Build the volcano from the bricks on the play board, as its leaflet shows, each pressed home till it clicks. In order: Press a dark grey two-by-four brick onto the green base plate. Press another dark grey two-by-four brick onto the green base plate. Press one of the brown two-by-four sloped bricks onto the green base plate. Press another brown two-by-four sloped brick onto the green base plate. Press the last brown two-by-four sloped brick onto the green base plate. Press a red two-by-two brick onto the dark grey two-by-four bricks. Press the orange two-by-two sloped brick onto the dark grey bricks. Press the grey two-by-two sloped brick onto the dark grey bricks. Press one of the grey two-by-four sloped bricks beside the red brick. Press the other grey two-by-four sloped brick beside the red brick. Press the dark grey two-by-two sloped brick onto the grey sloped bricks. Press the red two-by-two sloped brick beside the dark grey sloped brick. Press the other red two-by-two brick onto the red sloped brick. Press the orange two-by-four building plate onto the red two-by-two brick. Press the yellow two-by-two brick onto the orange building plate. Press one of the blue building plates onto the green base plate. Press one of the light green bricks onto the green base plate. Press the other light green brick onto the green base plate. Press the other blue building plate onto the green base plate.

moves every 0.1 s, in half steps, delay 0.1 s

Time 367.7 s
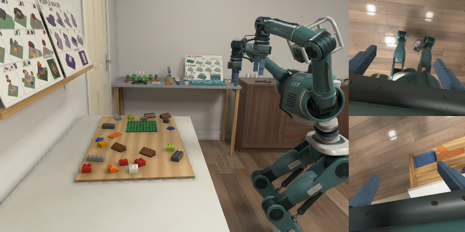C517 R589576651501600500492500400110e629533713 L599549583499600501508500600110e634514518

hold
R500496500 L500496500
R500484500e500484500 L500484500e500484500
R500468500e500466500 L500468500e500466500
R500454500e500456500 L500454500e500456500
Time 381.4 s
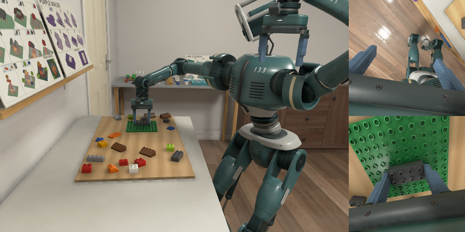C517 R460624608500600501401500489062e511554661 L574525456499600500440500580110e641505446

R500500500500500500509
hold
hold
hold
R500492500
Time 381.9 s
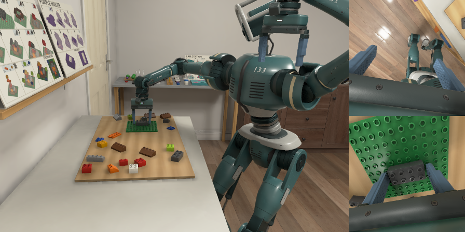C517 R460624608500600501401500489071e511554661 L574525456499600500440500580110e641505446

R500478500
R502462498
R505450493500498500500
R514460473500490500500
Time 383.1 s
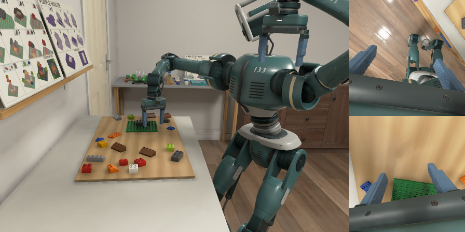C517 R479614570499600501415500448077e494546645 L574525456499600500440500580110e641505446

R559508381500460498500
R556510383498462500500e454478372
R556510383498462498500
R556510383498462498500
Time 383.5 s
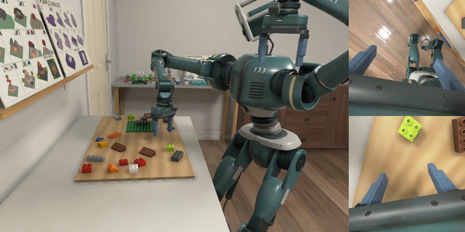C517 R492615545499600501433500425077e482541619 L574525456499600500440500580110e641505446

R558510383498460500500
R555510390498462500500
R548510399498466500500e510504387
R536508423498474498500e514502413
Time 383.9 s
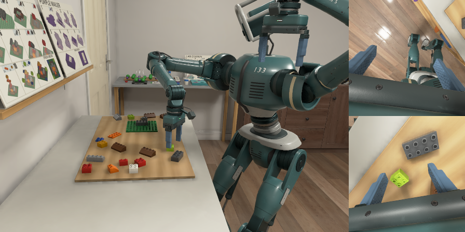C517 R503618521500600500457500410077e479541591 L574525456499600500440500580110e641505446

R522504450498484500500e510504450
R510502476e506504475
R503500493500498500500
hold
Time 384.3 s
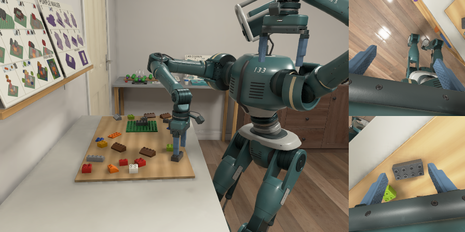C517 R508619512500600500467500406077e481541578 L574525456499600500440500580110e641505446

R498500500
hold
R496504501
R492510503
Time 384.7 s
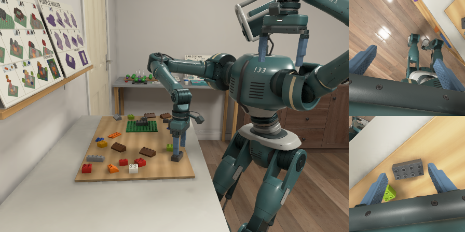C517 R508619512500600500467500406077e481541578 L574525456499600500440500580110e641505446

R488514504
R488514502500502500495
R492518499
R498526498
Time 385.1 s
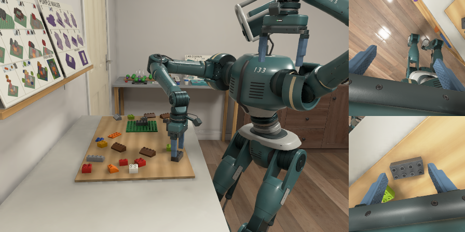C517 R505622512500600500466500406072e481543579 L574525456499600500440500580110e641505446

R502524500
R500514502500500500477
R500504500
R500502500
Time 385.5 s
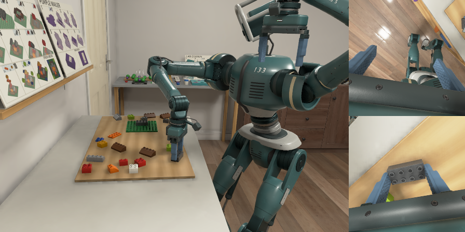C517 R506625512500600500466500406063e481545578 L574525456499600500440500580110e641505446

hold
R500500500
R498488502
R495470509500502500500
R485446529500510500500
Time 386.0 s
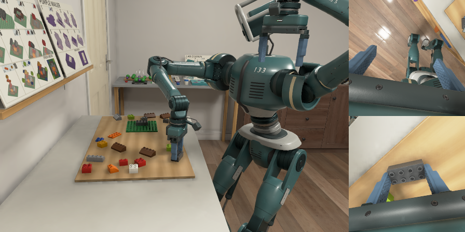C517 R505625512500600500466500406062e481545578 L574525456499600500440500580110e641505446

R473430555500520500500
R457428584500532500500
R445436606500540500500e501468630
R438456618502544500500e510484636
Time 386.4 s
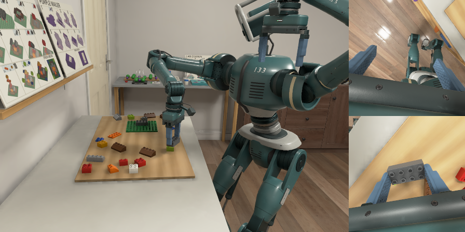C517 R500611523500600499453499412062e479538593 L574525456499600500440500580110e641505446

R439482622502544498500e521504636
R437498624502544500500e530520635
R437504624502544500500e541526627
R437512624502546500500e550534615
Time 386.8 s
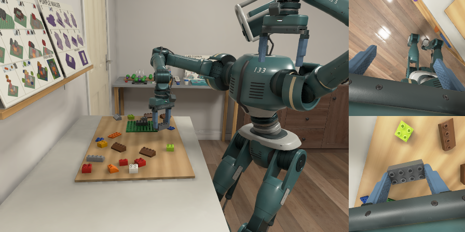C517 R487606549500600499427499431062e483538623 L574525456499600500440500580110e641505446

R437522624502546500500e556540604
R437530624502544502500e560542591
R435534624502544502500e562538581
R440536617502542500500
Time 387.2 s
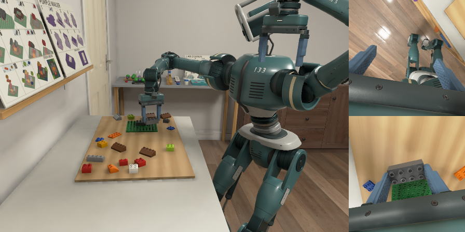C517 R472610578500600499407500463062e499548650 L574525456499600500440500580110e641505446

R445534608502538500500
R459526582502528502500
R474516553500520502500
R486508527
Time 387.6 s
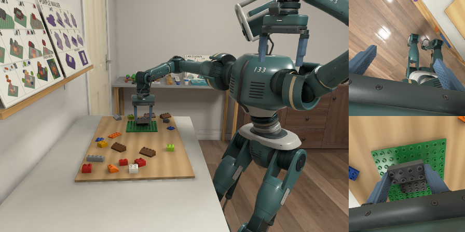C517 R462617598500600499401500487062e507552658 L574525456499600500440500580110e641505446

hold
R500500500502500500500
hold
R500500498
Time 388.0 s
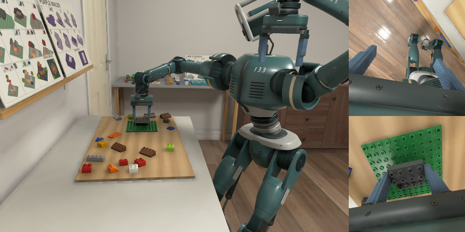C517 R461617600500600500401500489062e507552658 L574525456499600500440500580110e641505446

hold
R500504502498500500500
R503508504
R503514504
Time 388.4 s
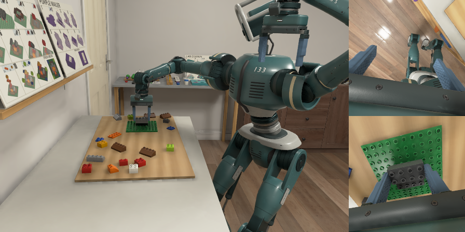C517 R461618600500600500401500489062e507552658 L574525456499600500440500580110e641505446

R500522502
R498524502
R498522500
R500520500
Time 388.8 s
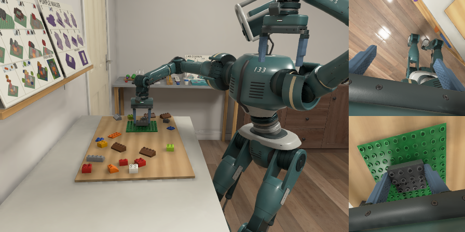C517 R461622601500600499401500489062e507553658 L574525456499600500440500580110e641505446

R500522500
R500530500
R500538502
R500540502
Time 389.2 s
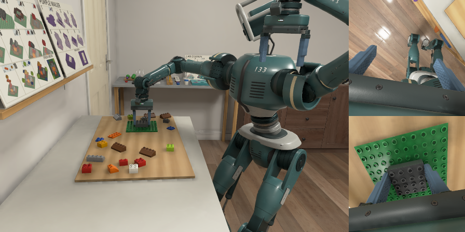C517 R461623601500600501401500489062e506552657 L575525456499600500440499580110e641505446

hold
R500530502
R500516502
R500512502
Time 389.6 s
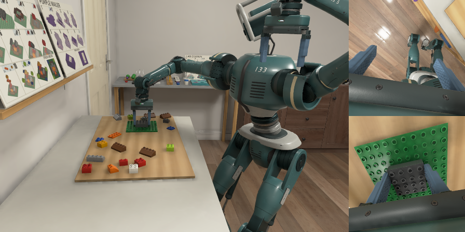C517 R461623601500600500401500489062e506552658 L575525456499600500440499580110e641505446

hold
hold
hold
R500496502496500501500
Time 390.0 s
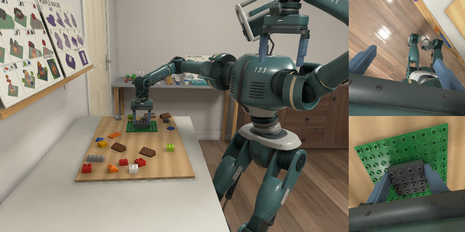C517 R461623601500600500401500489062e507552658 L575525456499600500440500580110e641505446

R500484502
R500486500
R500500500
R500512500
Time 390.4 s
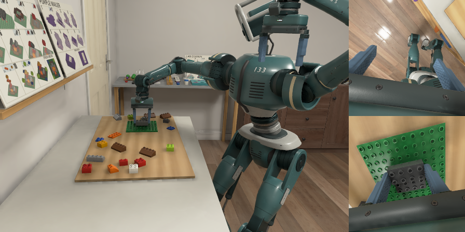C517 R461621601499600498401499489062e508553659 L575525456499600500440500580110e641505446

R500516500
R500518500
R500520500
R500530500
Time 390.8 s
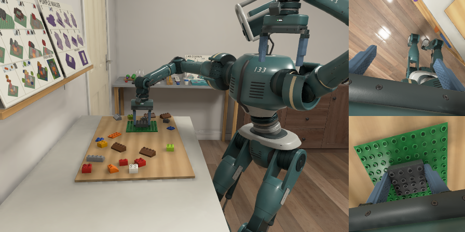C517 R461623601499600498401499489062e507553659 L575525456499600500440500580110e641505446

R500536502500500498500
R500532502
R500530502
R500518502
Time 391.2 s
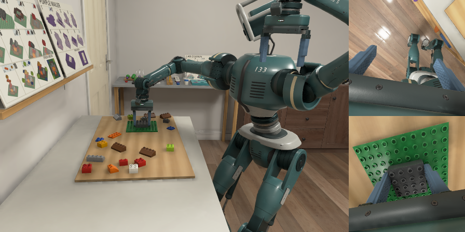C517 R461624601500600498401499489062e507552658 L575525456499600500440499580110e641505446

R500508502
R500504500
hold
R500504500
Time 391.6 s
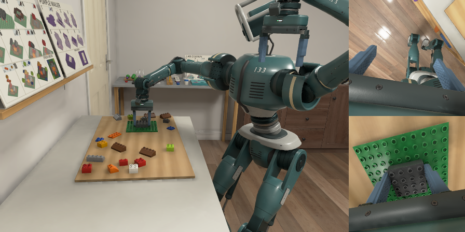C517 R461624601500600498401499489062e507553658 L575525456499600500440500580110e641505446

hold
R500500500500500500500
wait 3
R500500500500500500510
R500500500500500500507
hold
